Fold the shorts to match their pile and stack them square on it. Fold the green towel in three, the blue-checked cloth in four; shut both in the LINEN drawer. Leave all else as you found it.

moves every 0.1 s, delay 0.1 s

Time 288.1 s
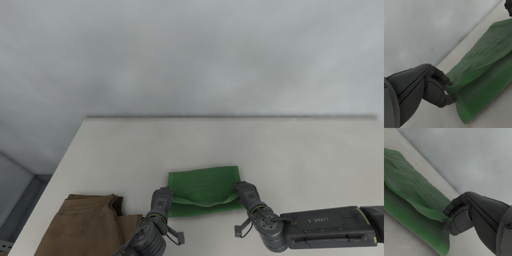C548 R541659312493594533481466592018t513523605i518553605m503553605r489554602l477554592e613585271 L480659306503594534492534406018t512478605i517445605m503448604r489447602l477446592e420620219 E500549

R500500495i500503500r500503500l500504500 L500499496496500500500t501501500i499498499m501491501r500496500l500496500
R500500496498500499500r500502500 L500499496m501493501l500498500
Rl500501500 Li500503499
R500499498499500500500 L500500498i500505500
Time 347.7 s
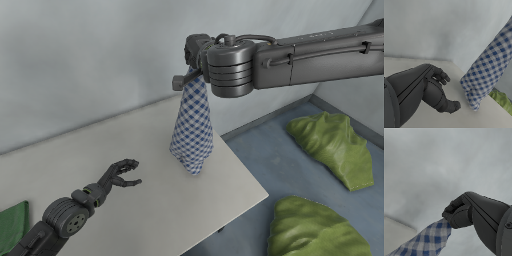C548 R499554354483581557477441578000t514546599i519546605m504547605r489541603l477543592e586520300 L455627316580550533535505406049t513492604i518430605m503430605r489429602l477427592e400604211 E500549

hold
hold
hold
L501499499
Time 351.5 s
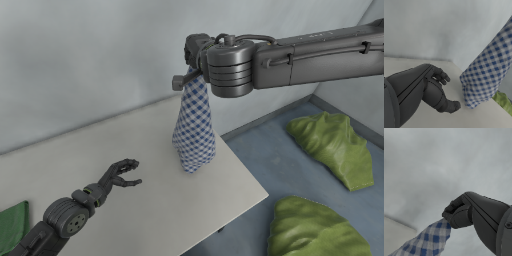C548 R499554354483581557477441577000t514546599i519546605m504547605r489541603l477543592e586520300 L456626316580550533535505407049t513492604i518430605m503430605r489429602l477427592e400605210 E500549

R501486499e500484499 L501486499e498486502
R501478499e500477499 L500478499e499478501
R501471499e500474499 L500471499e500475501
R501468498e500473499 L501468499e500474501
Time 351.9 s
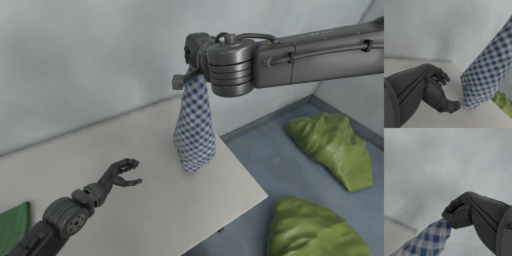C548 R499553354483581557477441577000t514546599i519546605m504547605r489541603l477543592e586519300 L456626316580550533535505407049t513492604i518430605m503430605r489429602l477427592e400604211 E500549

R501470498i497478489e500473500 L501470499e500474501
R501471499e500473500 L501472499e500474501
R501473499e500474500 L500474499e500474501
R501473499i497478488e500474500 L500474499e500474501
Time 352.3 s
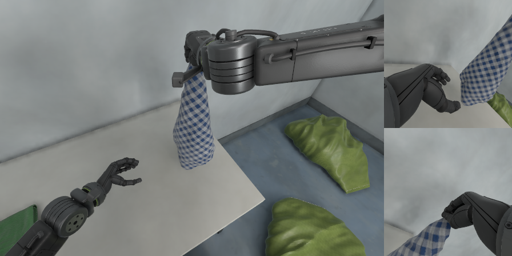C548 R499552354483581557477441578000t514546599i519545605m504547605r489541603l477543592e586519300 L456625316580550533535505407049t513492604i518430605m503430605r489429602l477427592e400604211 E500549

R501474498e500475500 L500474499e500474501
R501474498e500475500 L501474499e500474501
R501474499e500475501 L501474498e500474501
R501477499e499476501 L501477499e500475501
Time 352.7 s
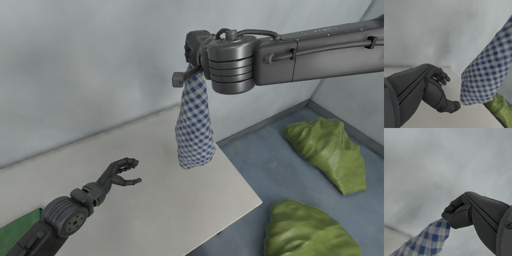C548 R499552354483581557477441577000t513546599i519545605m504547605r489541603l477543592e587519299 L456625316580550533535505407049t513492604i518430605m503430605r489429602l477427592e400604211 E500549

R500483499e499480502 L501483499e501478501
Le501487501
hold
hold
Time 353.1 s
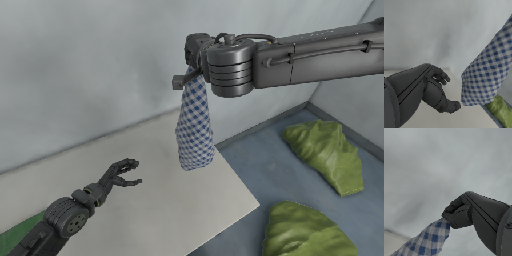C548 R499554354483581557477441577000t513546599i519545605m504547605r489541603l477543592e586520300 L456627316580550533535505407049t513492604i518430605m503430605r489429602l477427592e400604211 E500549

hold
hold
hold
hold
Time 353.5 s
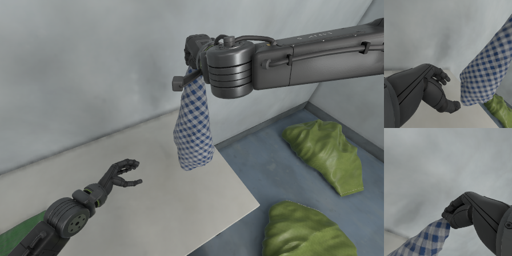C548 R499554354483581557477441577000t513546599i519545605m504547605r489541603l477543592e586520300 L456627316580550533535505407049t513492604i518430605m503430605r489429602l477427592e400604211 E500549

hold
hold
hold
hold
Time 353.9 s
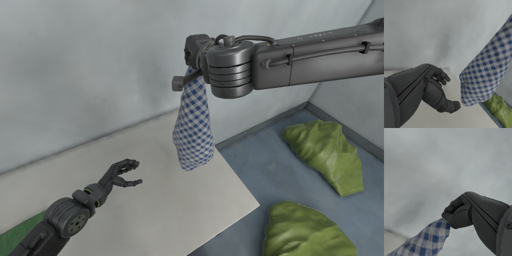C548 R499554354483581557477441577000t513546599i519545605m504547605r489541603l477543592e586520300 L456627316580550533535505407049t513492604i518430605m503430605r489429602l477427592e400604211 E500549

R501499498500497499500
R502498498499494499500
R502498498499490499500
R502497498499487500500
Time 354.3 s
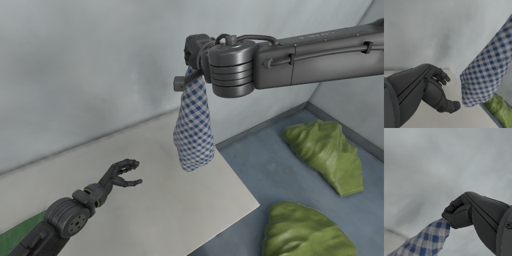C548 R499554354482581556475441577000t513546599i519545605m504547605r489541603l477543592e587520300 L456627316580550533535505407049t513492604i518430605m503430605r489429602l477427592e400604211 E500549

R502497497499485499500
R502497498499484499500
R502497498500484499500
R502497498500484500500
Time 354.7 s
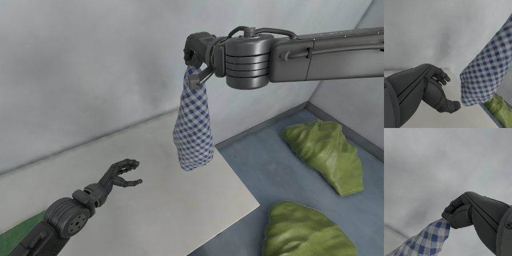C548 R499553353474582551461443572000t513546599i519545605m504547605r489541603l477543592e593522297 L456627316580550533535505407049t513492604i518430605m503430605r489429602l477427592e400604211 E500549

R501498498499484499500e511499491
R501498498499484499500
R501497498499484499500
R501497498499484499500
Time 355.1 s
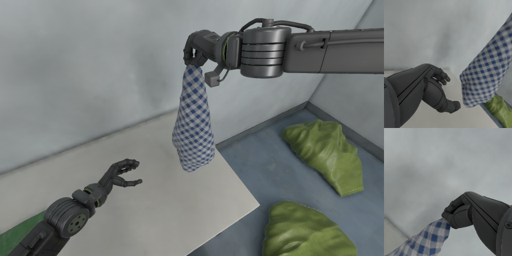C548 R498553353466583544447444564000t513546599i519545605m504547605r489541603l477543592e597522294 L456626316580550533535505407049t513492604i518430605m503430605r489429602l477427592e400604211 E500549

R501497498499484499500
R500497497499484499500e495476490
R500498497499484499500
R500497498499484500500
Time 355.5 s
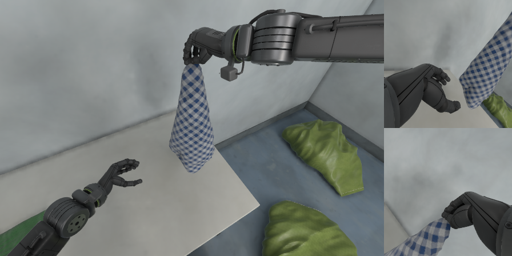C548 R498552352459584536435446553000t513546599i519545605m504547605r489541603l477543592e598518291 L456626316580550533535505407049t513492604i518430605m503430605r489429602l477427592e400604211 E500549

R500496499500485500500e460443482
R501494500500485500500e459453485
R501496498499485499500e468472493
R502498498499484498500e478487500 L500499499
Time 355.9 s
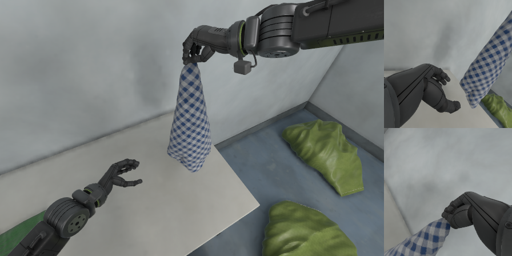C548 R498551352453584527426446540000t513546599i519545605m504547606r489541603l477543592e587500285 L456627316580550533535505407049t513492604i518430605m503430605r489429602l477427592e400604211 E500549

R502499498499484498500m500487493l500499500e486497506
R502498498499484498500
R501499498499484499500t506521484e493507511
R500498497499485499500t507519486i498483491m502493496r500499500e497511512
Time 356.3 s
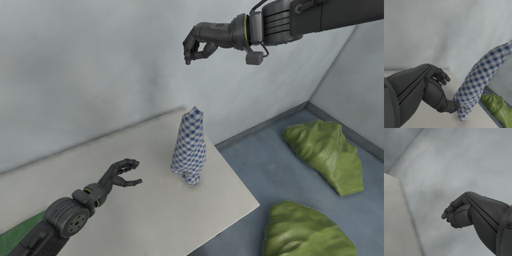C548 R498551352451585517418448525000t511550597i518540603m502542603r489541603l477542592e581497286 L456626316580550533535505407049t513492604i518430605m503430605r489429602l477427592e400604211 E500549

R500498497499485499500t507516488i499486492m502495498r500501500l500501500
R501498498499485499500l500502500e498514515
R500498499499486499500i498486492
R501498499499487499500t505513491i499488493e497513514
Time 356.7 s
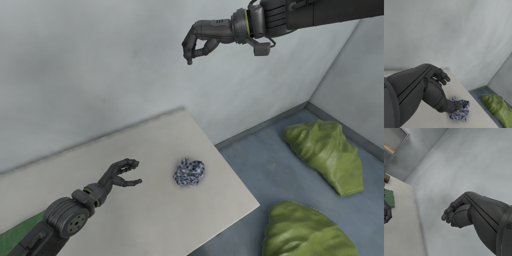C548 R498550351450586507414450510000t512554595i517537602m504541603r489541603l477543592e579500290 L456626316580550533535505407049t513492604i518430605m503430605r489429602l477427592e400604211 E500549

R500498499499490500500t503506497i500492495m500497498
R501499498500493500500t501499502i501496497m500500499
R501499498500496500500t500492506i502501499m500502500e500507505
Rt500483510i503505501m500504502
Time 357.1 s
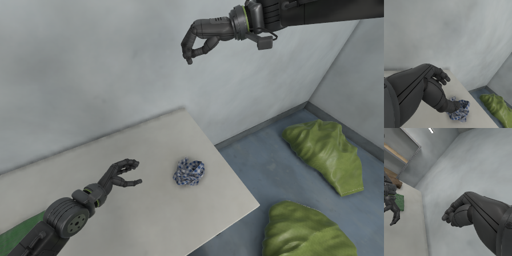C548 R498550351450587499413450500000t511554596i517538601m503541603r489542603l477544592e578504293 L456627316580550533535505407049t513492604i518430605m503430605r489429602l477427592e400604210 E500549

Rt498483509i500506501
hold
Rt498489504i501500501m500501501
Rt498489504i501500501
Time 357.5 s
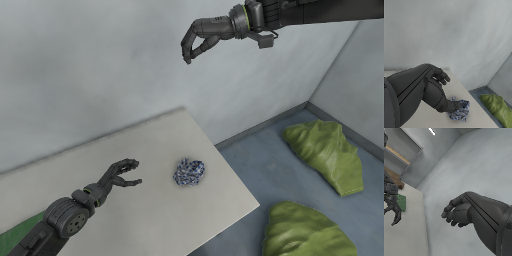C548 R498550351451587498413450498000t512550601i519542602m503542604r489542603l477544592e579505294 L456626316580550533535505407049t513492604i518430605m503430605r489429602l477427592e400604211 E500549

Rt497489504i501500501
Rm500501501
hold
Rt496489504i501501501
hold
hold
Rt496489503i501501500
Rt496490503
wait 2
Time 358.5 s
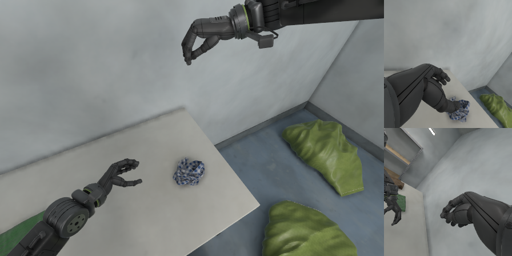C548 R498550351450587498413450498000t513546602i522541603m503541604r489542603l477544592e579505294 L456626316580550533535505407049t513492604i518430605m503430605r489429602l477427592e400604211 E500549

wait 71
Rt495491503
hold
hold
hold
hold
hold
hold
hold
hold
hold
hold
hold
hold
hold
hold
hold
hold
hold
hold
R501500499
R503503498500503500500t495490503i501499500r500501500 L501499500500501502500
R506507498500507500500t495489503i501502501m500503501r500502500l500501500e512503496 L502499502499502504500
R510513498500513500500t495483503i501508501m500508500r500506500l500506500e522505493 L504499505499503507500
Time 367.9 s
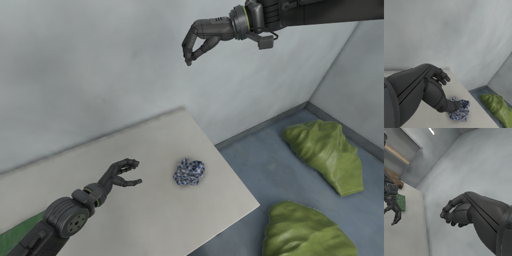C548 R499550351450587499413450500000t513545603i522541603m503540604r489542603l477544592e579505294 L456626316580551532535505406049t513492604i518430605m503430605r489429602l477427592e400604211 E500549

R514518498500516499500t495488503i501505501m500505501r500502500l500502500e528508491 L505499508498503509500
R516522497500519499500t495483503i500508501m500509502r500506500l500506500e530511491 L506499510498504511500
R516525497500519499500t496490501i499503500m500505501r500503500l500503500e529513491 L506498512498504512500
R515526498500520499500t500491500i498506501m500507501r500507500l500505500 L507498513498505512500
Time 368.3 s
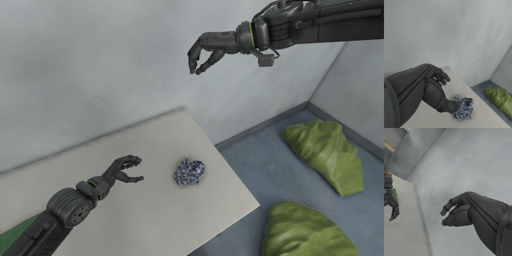C548 R503557351452587509414451517004t508531606i523548604m503548605r489547602l477549592e588507291 L457627319575560528530506405049t513492604i518430605m503430605r489429602l477427592e399606216 E500549

R514528498500519499500t502498499i498500500m500501500r500501500l500501500 L506498514498505511500
R513529499500519499500t502495500i499504501m500505501r500505500l500506500 L506499515498505511500
R513531499500519499500t502499499i498501500m500501500r500501500l500502500 L506499516498504511500
R514532500500520499500t501495500i499506501m500506500r500506500l500506500 L507499517498504511500
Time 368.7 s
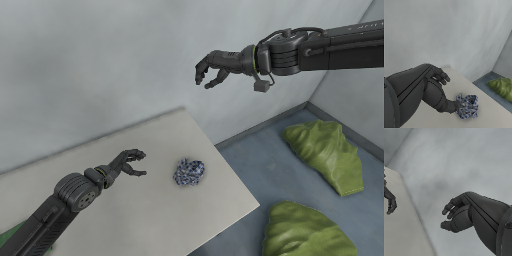C548 R508567351456588519420452536014t510526605i521552605m503552605r489552602l477554592e596512289 L459627325568570522523507403049t513492604i518430605m503430605r489429602l477427592e398608225 E500549

R514533500500520499500t501499500i498502501m500501500r500501500l500501500 L507498518498504511500t500499500i500501500r501500500l500501500
R514534502499519499500t501495500i499506500m500505500r500505500l500506500 L508498518498505512500
R513535503499518498500t501499500i499501500m500501500r500501500l500502500 L508499518499506512500
R512536504497516497500t501495500i499505500m500505500r500505500l500505500 L508499519500507514500
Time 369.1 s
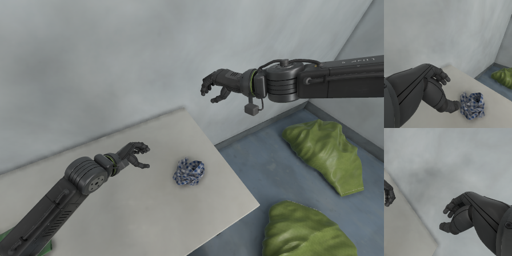C548 R512578352462588528429453553020t511523605i519556605m503555605r489555603l476557592e603523289 L461627330560578517518507402048t513491604i518430605m503430605r490429602l477428592e399609237 E500549

R511538504495514495500t501499499i499501500m500501500r500502500l500501500 L508499521500509515500
R510540504493513494500t501495499i499504500m500505500r500505500l500505500 L508498523501510516500
R510542505492512494500t501499499i500501500m500501500r500501500l501501500e488510514 L508498524501511516500
R511544505492512494500t500495500i500505500m500505500r500505500l501505500 L509498525502511516500
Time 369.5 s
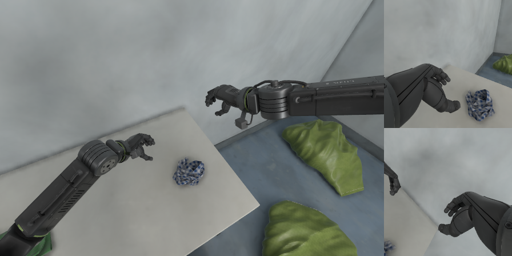C548 R517593354473592529439461569029t512519604i518560605m503560605r489561603l476562592e604531292 L463627339544589511505509401048t513491604i518431605m503430605r490429602l477428592e400609250 E500549

R511546505492512494500t500497500i500502500m500502500r500502500l500502499 L510499526502510516500
R511548505492512494500t500495500i500505500m500505500r500505500l500505499 L510499528502510516500
R511548505492511494500t500497500i500502500m500502500r500502499l500502500e489527514 L510499529501510516500
R510545504493510494500t500496500i500504500m500504500r500504499l500504500e490526512 L510498527501510515500
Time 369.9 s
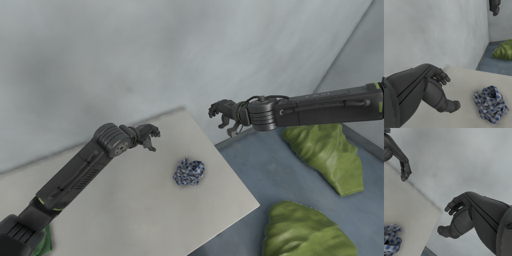C548 R521610356483596522447472580037t512515604i518564605m503564605r489565603l477566591e600536297 L466627348527596507490511401048t513491604i518431605m503430605r490429602l477428592e405607263 E500549

R509540503494509495500i500502500m500502500l500502500e491524510 L509498523501508513500
R507532502496508496500i500502500m500502500l500502500e490516509 L506499518502506510500
R505523501497506497500e490512508 L504499513502505507500
R502513500i500501500 L502499507501503504500
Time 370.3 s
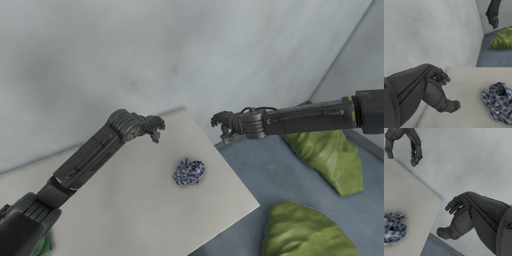C548 R524623357491598517455481587043t512512604i518567605m503567605r489568602l477569592e596544300 L468627356513599506479509403048t513491604i518431605m503430605r490429602l477428592e409604274 E500549

R501505499
hold
hold
hold
R500500499 L500500499
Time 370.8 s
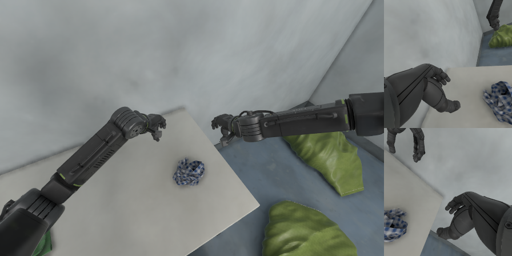C548 R525626358492598516456482588043t512512604i518567605m503567605r489568602l477570592e595547301 L469627358511599506477509403048t513491604i518431605m503430605r490429602l477428592e411603276 E500549

R500503499e498503501 L500503499e500503502
R500509499e498509501 L500509498e500509502
R500516499e499517501 L500516498e501517502
R500523499e499524501 L500523499e501523501
R500530499e499530501 L500529499e502527500
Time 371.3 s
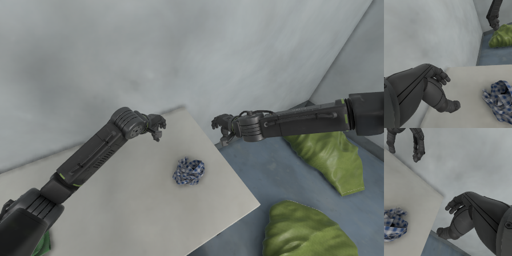C548 R525626358492598516456482588043t512512604i518567605m503567605r489568602l477570592e595546301 L469627358511599506477509403048t513491604i518431605m503430605r490429602l477428592e411603276 E500549

R500530499e499531501 L500530499e502528500
R500529499e499530501 L500530499e502528500
R500526499e499528501 L500527499e501527501
R500526498e499527501 L500526499e501526501
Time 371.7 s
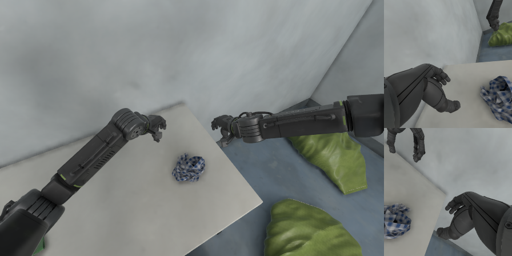C548 R525628358492598516456482588043t512512604i518567605m503567605r489568602l477570592e595549301 L469629358511599506477509403048t513491604i518431605m503430605r490429602l477428592e411605276 E500549

R500525498e499526501 L499525499e501525501
R500525499e499525501 L499524499e501525501
R500524499e499525501 L500524498e501525501
R500524499e499525501 L500524498e501525501
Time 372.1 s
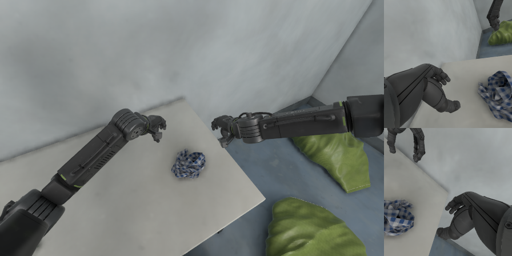C548 R525628358492598516456482588043t512512604i518567605m503567605r489568602l477570592e595549301 L469629358511599507477509403048t513491604i518431605m503430605r490429602l477428592e411605276 E500549

R500523499e499525501 L500524499e501525501
R500524499e499525501 L500524499e501525502
R500523499e499524501 L500523499e501525502
R500520499e499522501 L500520499e501524503
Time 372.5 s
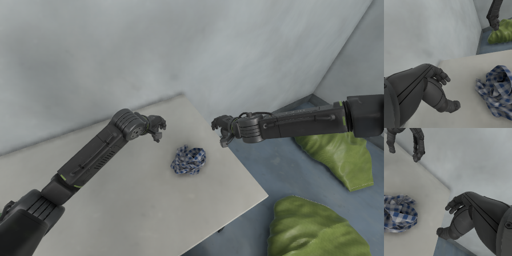C548 R525628358492598516456482588043t512512604i518567605m503567605r489568602l477570592e595548301 L469629358511599506477509403048t513491604i518431605m503430605r490429602l477428592e411604276 E500549

R499514499e499516500 L500514499e500519503
L500507499
R500502498
hold
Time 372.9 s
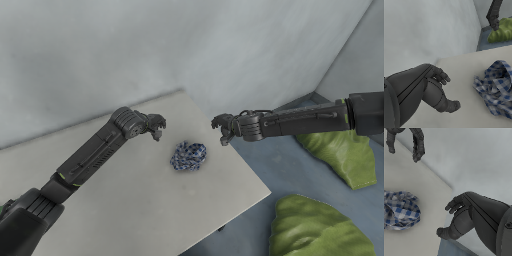C548 R525626358492598516456482588043t512512604i518567605m503567605r489568602l477570592e595546301 L469627358511599506477509403048t513491604i518431605m503430605r490429602l477428592e411603277 E500549

hold
hold
hold
R495501497500501500500 L498500499500499501500m500501500r500501500l500501500
R489502494499503500500t500501500r500499500l500499500 L495499498t500499500
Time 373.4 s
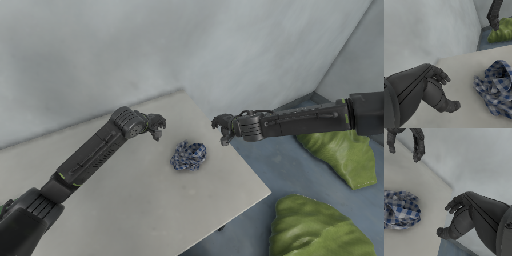C548 R525626358492598516456482588043t512512604i518567605m503567605r489568602l477570592e595546301 L469627358511599506477509403048t513491604i518431605m503430605r490429602l477428592e411603277 E500549

R481504490499505500500i500499500m500499500 L491498498500498501500
R476506488499507500500t500502500i500498500m500498500r500498500l500498500 L488498498500497501500r500501500l500501500
R474508487500508500500t501506500i500497500 L487498499501497501500i500501500m500501500
R474510487500509500500t500502500i500498500m500498500r500498500l500498500 L488499499501497502500m501500500r500501500
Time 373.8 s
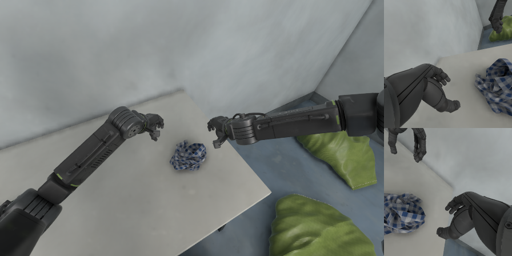C548 R519627355493599515461483591042t512512604i518567605m503566605r489567602l477569592e592549303 L466627358510599507479508403047t513490604i518431605m503431605r490430602l477429592e409603276 E500549

R475511487499509500500t500504500i500497500e476513512 L489499500500497502500t500494500i500503500m500501500
R476512488499509500500t501509498i500494499m500496499r500498500l500498500e473512512 L490499500500496502500t500499500i500501500r499501500l500501500
R476513489499508500500t500501500i500499500m500499500 L491499500500496502500m500501500
R476514489499508500500i500500501m500499500r500498500l500498500 L491500501500496502500t500501500m500501500r500501500
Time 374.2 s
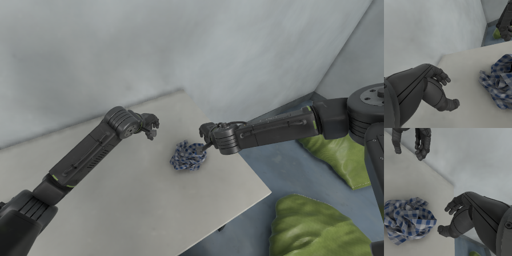C548 R512631352495599515470484594035t513517604i518564605m503565605r489565602l477567592e584553307 L462626358507599507482509402043t513488604i518432605m503431605r490431602l477430592e408602275 E500549

R476516489499508500500i500501500 L491501501499497503500m500501500
R476518490499509500500i500499500m500498500r500498500l500498500 L491502502499497503500r500501500
R477520492499508499500t500504500i500497500m500499500 L493502502499497503500i500501500m500501500
R481522495500508499500t500501500i500499500m500499500e471520504 L494502502499497503500
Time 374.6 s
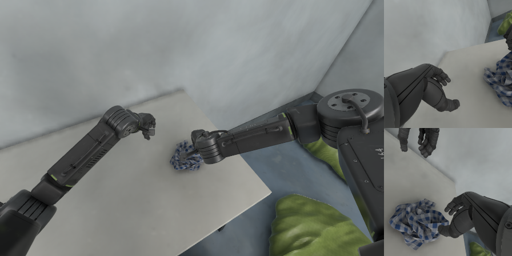C548 R502637348497599514481486597033t513517604i518562605m503563605r489563602l477564592e575560310 L459627359504600507487507401043t513488604i518432605m503432605r490432602l477431592e408602275 E500549

R487524498500506500500e476518502 L497501501499498503500
R494525499500504500500t500498500
R498524500 L501499499499499501500
R500522500
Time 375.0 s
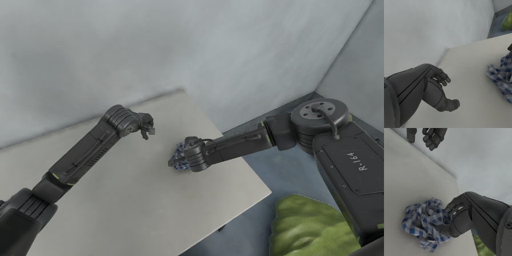C548 R497645347498599514488486598030t513518604i518561605m503562605r489562602l477564592e566566311 L457627360501600506489506401043t513488604i517433605m503433605r489433602l477431592e408602276 E500549

R500518500
R500514500
hold
R501503499
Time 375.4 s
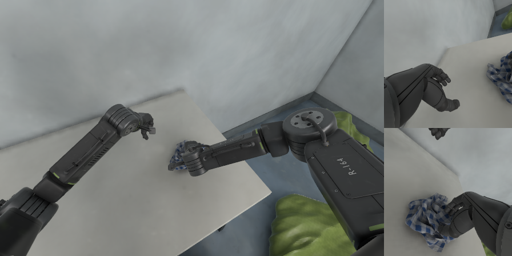C548 R497652347499599513489487598031t513517604i518561605m503562605r489562602l477564592e564571310 L457627359500600505490505401043t513488604i517433605m503433605r489433602l477431592e408602276 E500549

hold
hold
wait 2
R501500501499497500500t500502500i500498500m500498500r500498500l500497500
R501500502497494500500t500507499i500496499r500494500l500494500
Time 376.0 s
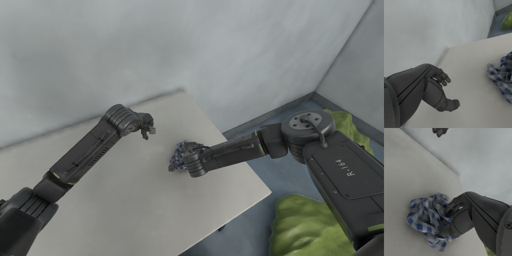C548 R497653347499599513489486598031t513517604i518561605m503562605r489562602l477564592e564572310 L457627359500600505490505401043t513488604i517433605m503433605r489433602l477431592e408602276 E500549

R502500503496492500500t502523494i500488498m500494499
R502499503496492500500t504535485i499481494m500490497r500496500l500496500
R501500502497495500500t505535481i499480492m501488496r500496500l500496500
R500500501498497500500t503522487i499485494m501490497r500495500l500495500
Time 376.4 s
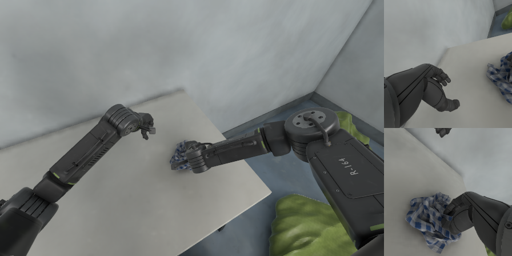C548 R497653348498600509481490598002t514538599i517549603m503555604r489556602l476558592e565570310 L457627359500600505490505401043t513488604i517433605m503433605r489433602l477431592e408602276 E500549

R500500501t503517490i500483493r500495500l500495500
R500500501499500500500m500494498r500496500l501496500
Rt503517489i499481492m500493498r500496500l501496500
R501500500499500499500t502517489i494483493m500495499r500496500l500496500e494497502
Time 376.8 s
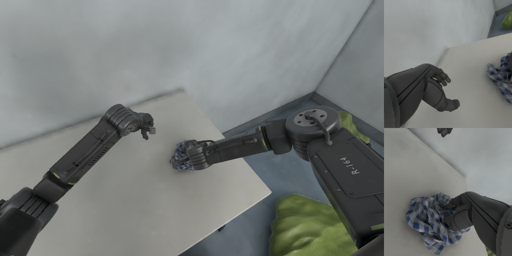C548 R497654349498600507479492597000t516544597i521550604m504548602r489551602l476553592e566570310 L457627359500600505490505401043t513488604i517433605m503433605r489433602l477431592e408602276 E500549

R501500500499500499500t503516490i495482493r500496500
R500500501499500500500t505517489i501479491m501494499l500497500
R500500501499500500500t505518488i500478490m501493498r500497500
R500500500499500500500t504520486i496478489m500492497l500497500
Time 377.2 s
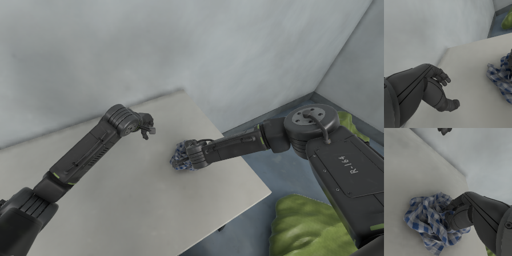C548 R497654349499600506479494598000t514546597i520549605m504546603r489546602l477548592e564569311 L457627359500600505490505401043t513488604i517433605m503433605r489433602l477431592e408602276 E500549

Ri497477489r500498500
Rm501492497
hold
Rt504521485i497476488m501492496r500499500l500499500
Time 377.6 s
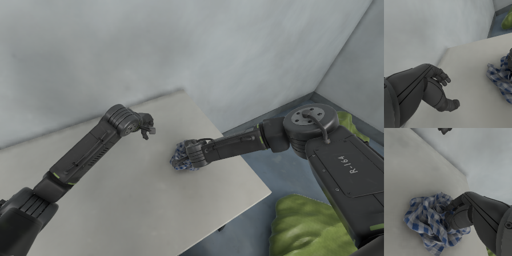C548 R497654349499600505479495598000t514546598i519549605m503545603r489544602l477545592e564569311 L457627359500600505490505401043t513488604i517433605m503433605r489433602l477431592e408602276 E500549

hold
Rm501491496
Rm501491496r500499500
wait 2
Ri498475488l500499500
R501498499
R502495499t505522484
